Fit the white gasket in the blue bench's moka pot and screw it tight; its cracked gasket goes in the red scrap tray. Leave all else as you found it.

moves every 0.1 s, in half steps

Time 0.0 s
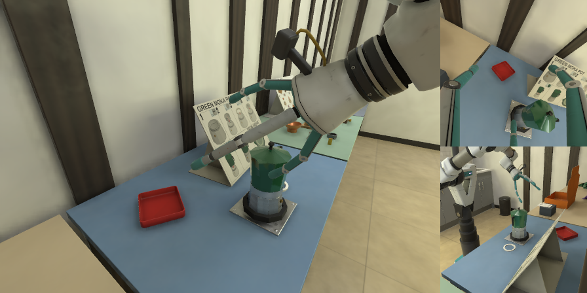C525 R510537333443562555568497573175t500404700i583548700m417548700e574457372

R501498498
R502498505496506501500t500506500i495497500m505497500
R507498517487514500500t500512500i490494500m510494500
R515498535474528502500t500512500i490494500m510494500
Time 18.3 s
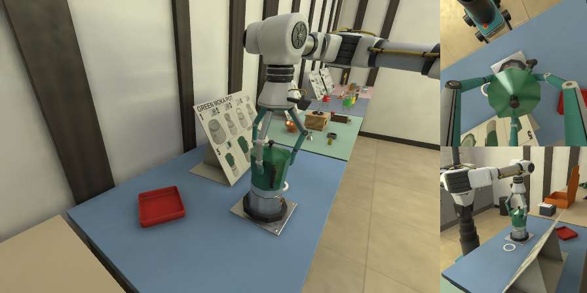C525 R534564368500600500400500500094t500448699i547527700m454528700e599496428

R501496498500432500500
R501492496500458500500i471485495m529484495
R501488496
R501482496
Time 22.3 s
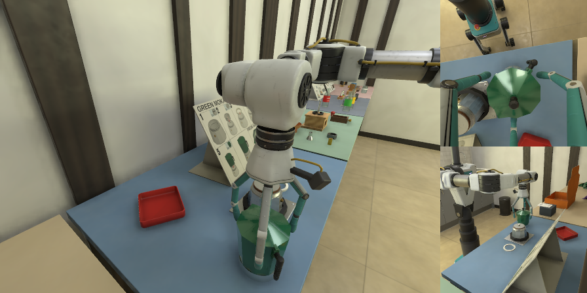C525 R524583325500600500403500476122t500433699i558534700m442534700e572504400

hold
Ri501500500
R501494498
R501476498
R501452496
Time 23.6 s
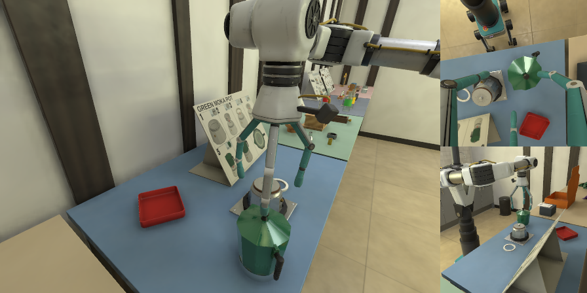C525 R526561335500600500403500476124t500431699i559534699m441534700e578493407

hold
hold
hold
R501486503500502500500t500507501i495497500m504497500
R503478510t500513501i490494500m509494500
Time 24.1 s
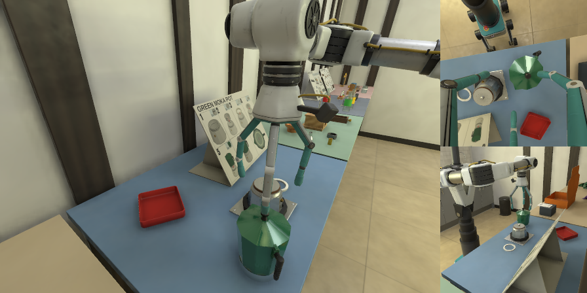C525 R526561336500600500403500476124t500431699i559534699m441534700e578493408

R507482530500506500500t500513500i490494500m510494500
R514498550500510500500t500511500i490494500m510494500
R519516568500514500500t500511500i490494500m510494500
R521526579500516500500t500512500i490494500m510494500e554512559
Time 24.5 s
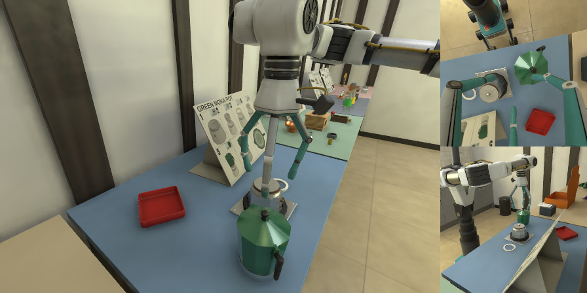C525 R528560343500600500402500480090t500450700i545526699m455526700e583493413

R522532584500518500500t500512500i490494500m510494500
R522532584502518501500t500512500i490494500m511494500
R522534584500518500500t500512500i490494500m511494500
R520536581500516500500t500512500i490494500m511494500
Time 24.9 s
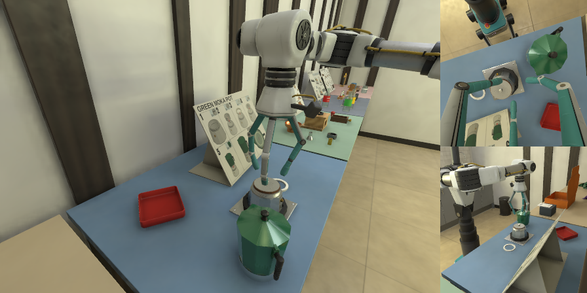C525 R531565356500600500401500490059t500466700i532518700m468518700e592496422

R518544570501514498500t500513500i490494500m511494500
R514552556503512499500t500512500i489494500m511494500
R509554535t500506500i490495500m509495500
R505548517502504501500t500503500i496498500m505497500
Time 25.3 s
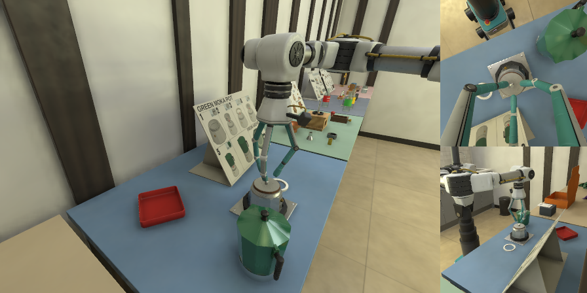C525 R534573367500600500400500497029t500481700i519511700m481511700e599500427

R503536503t500503499i498499499m502499499
R503526499t500501500i499499500m501499500
R501514498
hold
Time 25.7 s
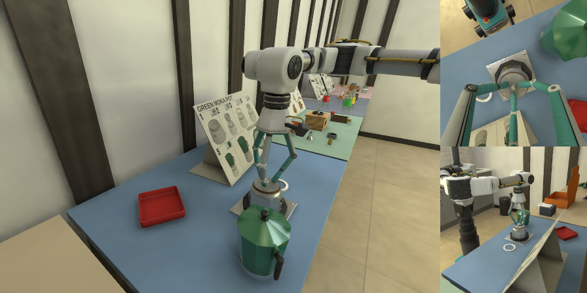C525 R534579368500600500400500497024t500482700i516509699m484509699e599503428

hold
hold
hold
R501498498t500506500i496498500m505498500
R500498500
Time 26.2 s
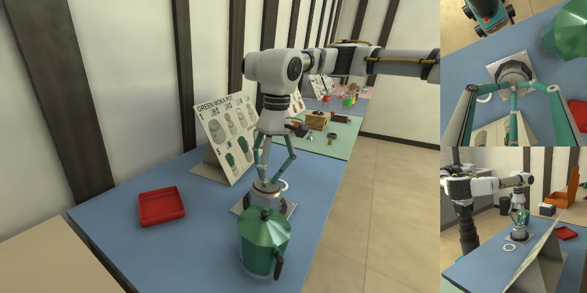C525 R534579368500600500400500497019t500485700i514508699m486508700e599503428

Rt500506500i496497500m505497500
Rt500505500i496497500m504497500
Ri496498500m503498500
Rt500503499i496498499m504498499
Rt500507497i492495496m509495496
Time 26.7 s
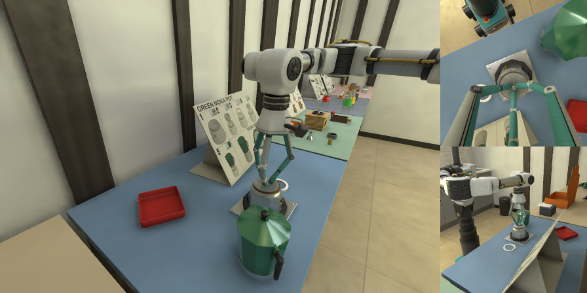C525 R534579368500600500400500497010t500490700i511506700m490506700e599503428

Rt500509496i489493495m512493495
Rm511494495
Rt500509497i488493495m512493495
R499488497t500509497i487493495m513492495
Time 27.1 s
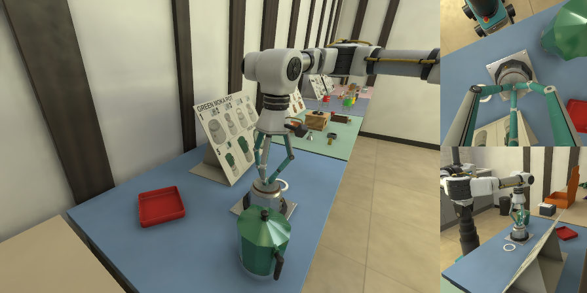C525 R534579368500600500400500497007t500491699i510505699m492505699e599503428

R499470497
R484452497
R456440493
R421456489
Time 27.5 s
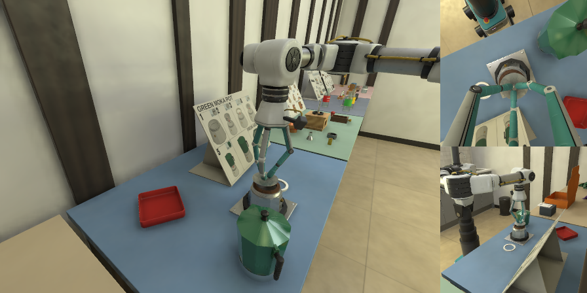C525 R532573368500600500400500497007t500491699i510505699m492505699e598500427

R391490485
R375524482
R369546482
R374564484
